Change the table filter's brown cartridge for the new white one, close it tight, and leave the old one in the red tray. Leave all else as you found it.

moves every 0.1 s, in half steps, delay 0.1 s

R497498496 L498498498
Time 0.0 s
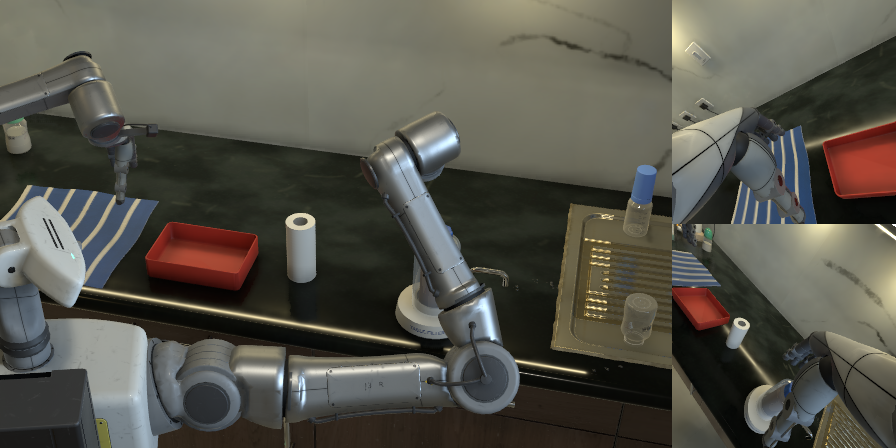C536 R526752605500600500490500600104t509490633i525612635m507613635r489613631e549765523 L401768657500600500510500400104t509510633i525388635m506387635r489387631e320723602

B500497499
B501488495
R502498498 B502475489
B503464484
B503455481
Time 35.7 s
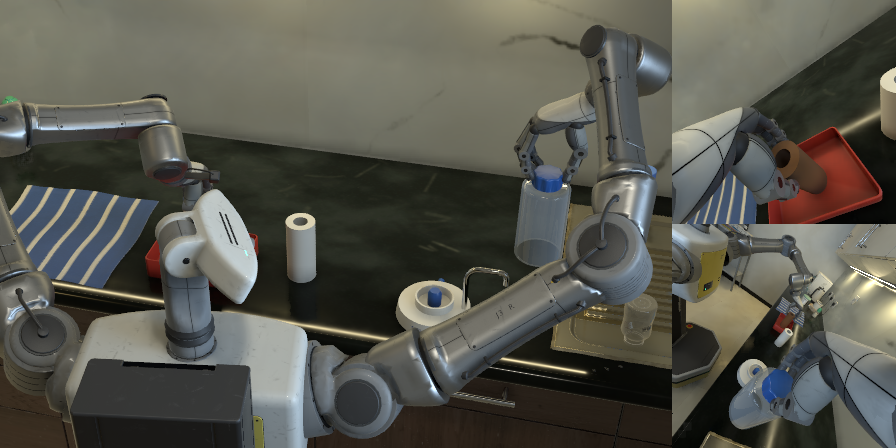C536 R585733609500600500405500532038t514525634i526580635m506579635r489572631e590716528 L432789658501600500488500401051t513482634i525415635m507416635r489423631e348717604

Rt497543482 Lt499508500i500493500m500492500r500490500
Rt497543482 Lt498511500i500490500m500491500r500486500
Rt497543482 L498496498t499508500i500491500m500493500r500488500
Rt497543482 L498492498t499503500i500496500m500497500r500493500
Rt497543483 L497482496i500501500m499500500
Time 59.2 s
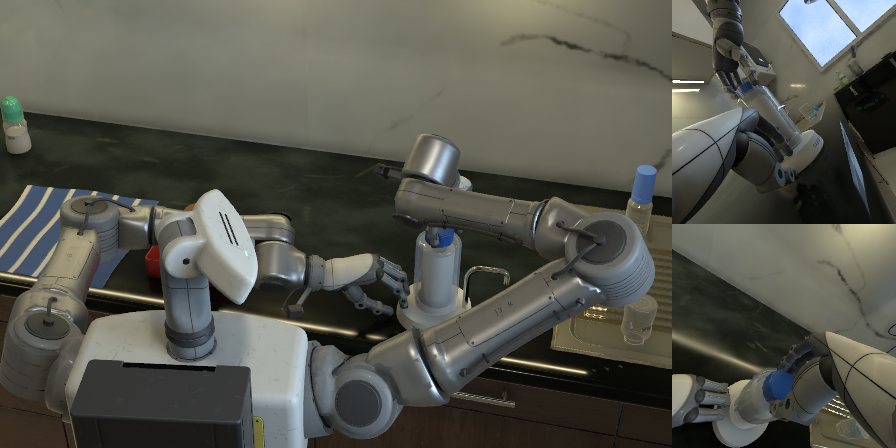C536 R543771621499600500553501585041t514522634i525579636m506579635r489573631e588714530 L525811619566575505425566495016t516466634i525433635m505433635r489432632e389774624

R496498501500614498500t501515497i499490498m500495499
R498498500500614498500t501519496i499488497m500494498
R498498500500602498500t501514497i499491498m500496499e412456572
R496498501497560496500t500504500i500498500m500499500
R498498500498518498500t500499500i500501500m500501500 Lm500519492
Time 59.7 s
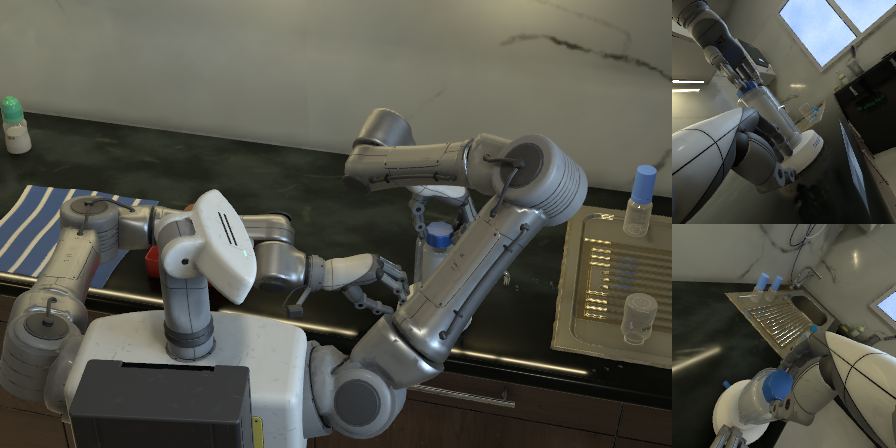C536 R543771621499600501600501500040t514522634i525579635m506579635r489573631e566697549 L525811619566575505425566496016t516466634i525433635m505433635r489432632e389774624

R500498498500496498500i500501500m500501500r500501500
R498498498500482498500t500499500i500501500m500501500r500502500
R498498500500446500500t500499500i500501500m500502500 Lm501518492
R498498500500412500500t499497500i500504500m500504500r500504500e573542447
R499500496500394500500t499495500i499506500m500506500r500508500 Lm501518492
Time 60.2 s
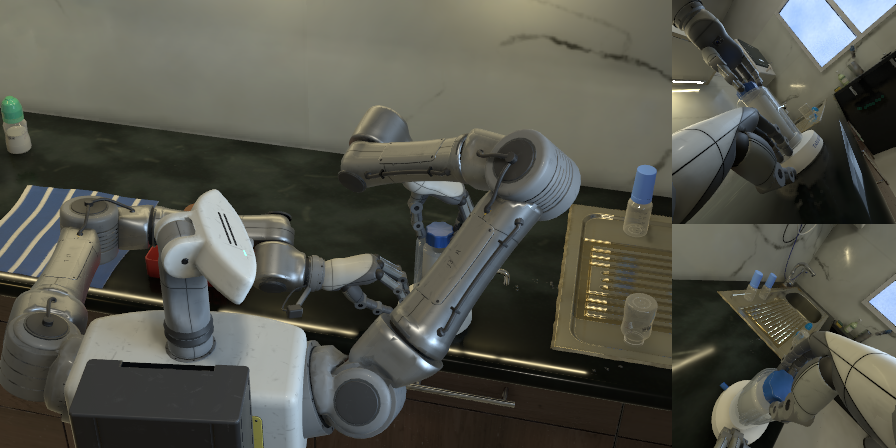C536 R543771621500600500600500510045t514520634i526581636m506581636r489575632e567697548 L525811619566575505425566496016t516466634i525433635m505433635r489432632e389774624

R499500496500390500500m500504500r500511500
R498500498500392502500i500502500
R498498498502392502500
R500498498502390502500
R500498498500390502500
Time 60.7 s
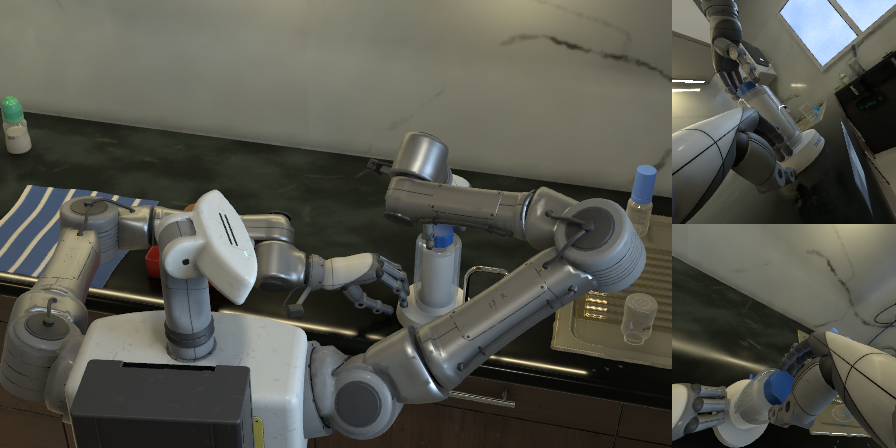C536 R543771621500600499556501583055t513515634i525587636m506586635r489586632e589715530 L525811619566575505425566495016t516466634i525433635m507433635r489432632e389774624

R500498500500392502500
R500498500502392502500
R500498500500394502500
R500498500500396502500t501503500i500498500m500498500r500498500
R498496500500396502500t501506500i500495500m500495500r500495500e478466545
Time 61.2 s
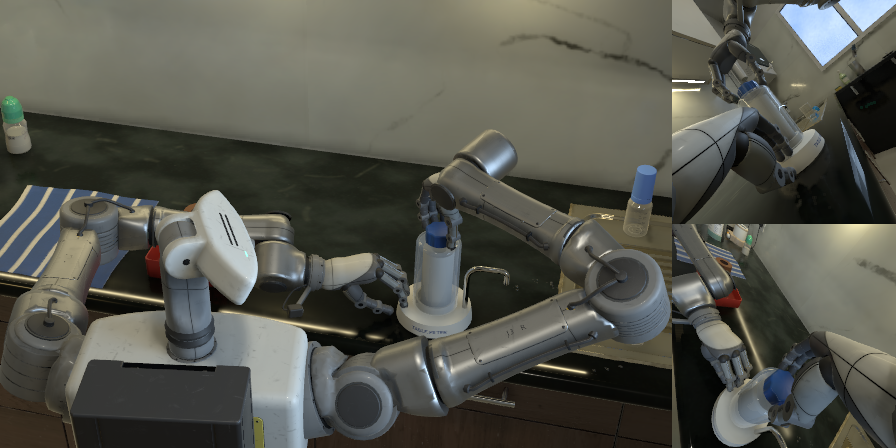C536 R543771621501600500460501592055t513515634i525586636m506586635r489586632e596726521 L525811619566575505425566495016t516466634i525433635m507433635r489432632e388774624

R496496499500400502500i500495500m500495500
R494496499499428504500t501505500i500494500m500495500r500495500 Lm498518492
R496496501498462502500t501504500i499495500m500495500r500495500
R498498498498486500500i499497499m500499499r500494500
Rt501519496i499490498m500496499
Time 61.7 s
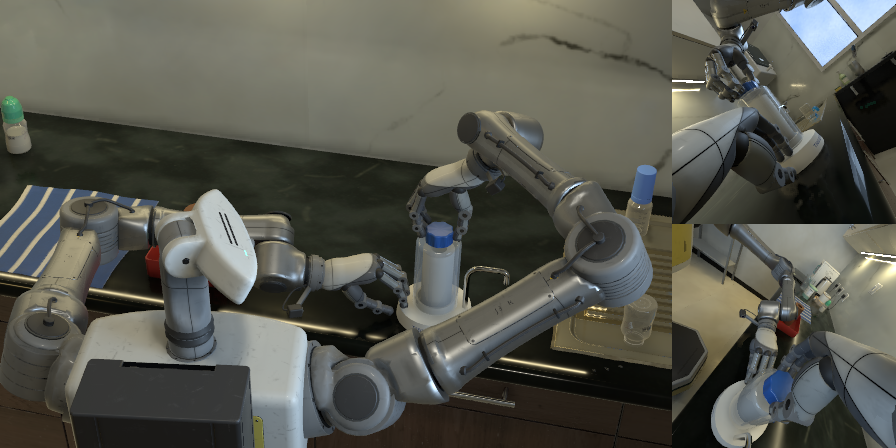C536 R543771621500600501406500535044t514520634i525580636m506580635r489581632e591719532 L525811619566575505425566495016t516466634i525433635m506433635r489432632e389774624

Rt503534489i499482495m500492497
Rt504538487i499480495m500490497
R496498501500504500500t503535489i498480495m500489497
R498498500500540500500t503531490i498481495r500498500 Lm500517493
R498500498500582498500t502527493i498484497m500491498
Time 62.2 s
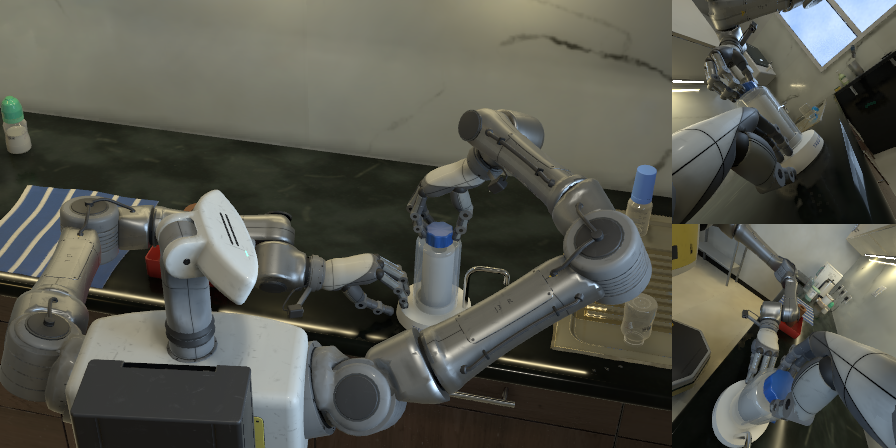C536 R544771621500600500406500533039t514523634i526578635m507579635r489576632e590718532 L525811619566575505425566495016t516466634i525433635m505434635r489432632e389774624

R498500498500602500500t501520496i498488498m500493499r500498500
R498500498502604502500t500515497i498490498m500494499
R498500500502604500500t500511498i498492499m499495499
R496500501502606500500t500508498i499494499m499496499 Lm501517493
R496500501502608498500t500507499i499495499
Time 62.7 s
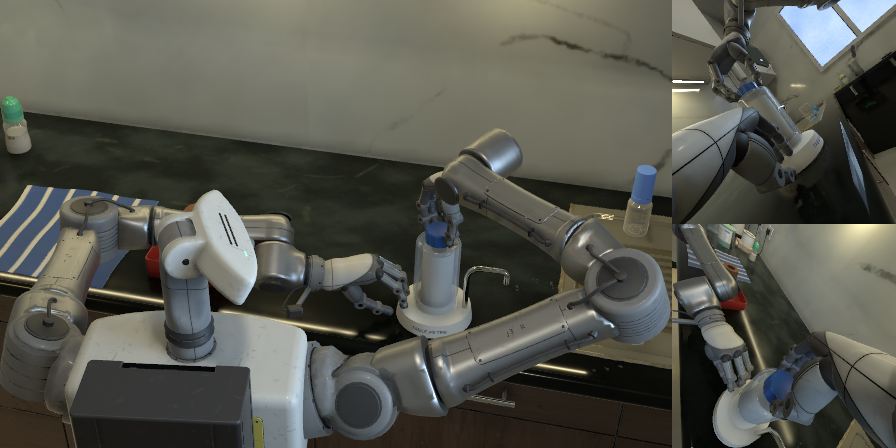C536 R543771621500600499464501593041t514523634i525579636m507580635r489573631e596726521 L525811619566575505425566495016t516466634i525433635m505434635r489432632e389774624

R498500500502610498500t500510498i499494499m500496499e472452542
R498500498502612498500t501515497i499491498m500495499 Lm499517493
R498500498500614500500t501520496i499489498m500494499
R498498498500614498500t501521496
R500498498498614498500t501521495i498488497m500493498r500499500e407416585
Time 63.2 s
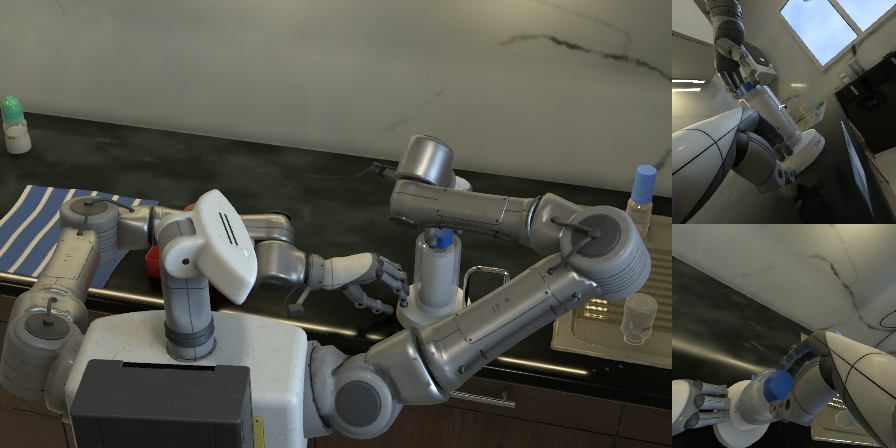C536 R543772621499600500551500586041t514522634i525578635m506579635r489573631e587713532 L525811619566575505425566495016t516466634i525433635m508433635r489432632e389774624

R500498498498614498500t501520495
R500500500498614498500t501518496i498489498m500494498e400444583
R498498498498588498500t500509498i500495499m500497499e427470565
Rt500501500i501501500m500501500r500501500
R499498496498504498500t500499500 Lm498517492
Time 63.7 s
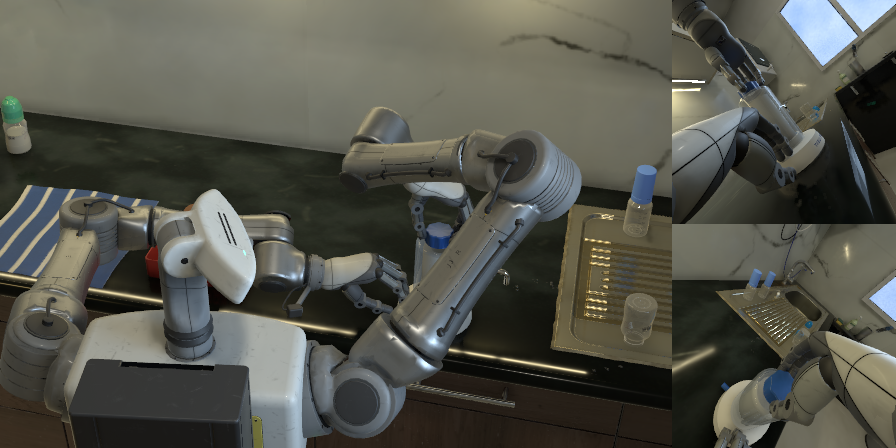C536 R543772621500600501600501495041t514522634i525578635m506579635r489572631e565697550 L524811619566575505425566495017t516466634i525433635m508433636r489432632e389774624

R497498496498492498500i500501500m500501500r500502500
R498498498498470500500i500501500m500501500r500502500
R498500498498430500500t500499500i500502500m500502500r500502500 Lm498517493
R500500498500400500500t499496500i500505500m500505500r500506500e582548439
R499500496500390500500t499494500i499506500m500507500r500510500
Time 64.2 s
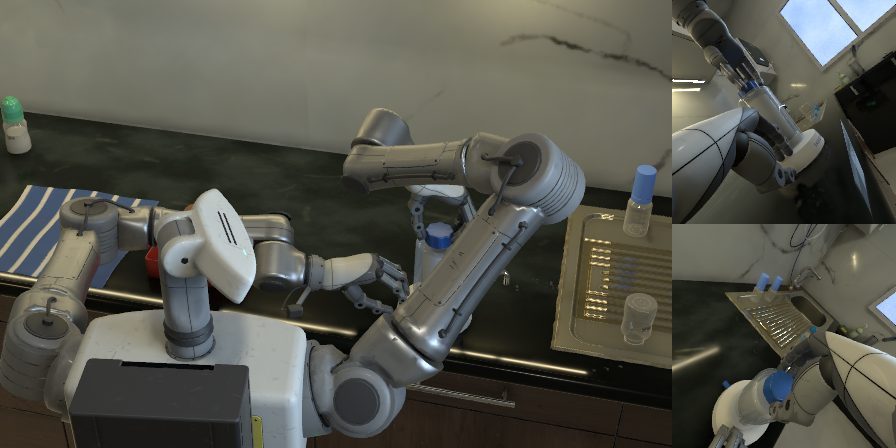C536 R543772621500600500599500517045t514520634i526581635m506581635r489575632e569698547 L524811619566575505425566495017t516466634i525433635m507433635r489432632e389774624

R500500498500388500500t499496500m500504500r500511500
R498500498500388502500
R498500498500388502500
R500500498502388502500
R500500500502390502500t501506500i500496500m500497500r500496500
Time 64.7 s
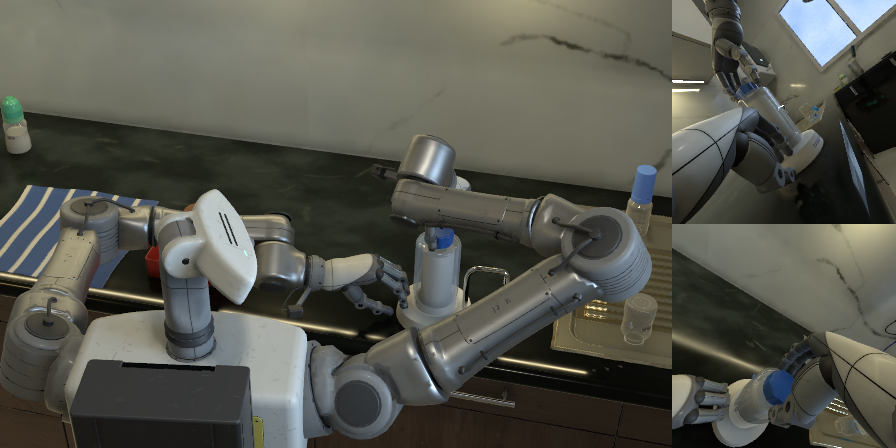C536 R543772621501600499537501593055t513515634i525586635m506587635r489587632e591717528 L525811619566575505425566495016t516466634i525433635m505433635r489432632e389774624

R500498500500392502500t501507500i500495500m500495500r500495500
R498496500500412502500i500495500m500495500r500495500
R498496500503450504500t501505500i500495500m500495500r500495500 Lm500516494
R500498500500480502500t500499500i500495500m500495500r500495500
R500498500500490502500i500495500m500495500r500494500
